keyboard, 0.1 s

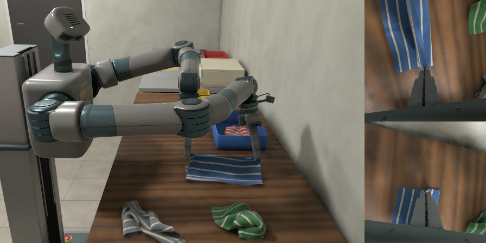R 293 586 1141, 23 95 -20, 0 -21 -98, 2. L 33 581 1135, 0 98 -21, -1 -21 -98, 2. Base. Camera 676, 1 37 93, 100 -2 0

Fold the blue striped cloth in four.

R> r6 s7 i1 x2 L> r7 s8 i1
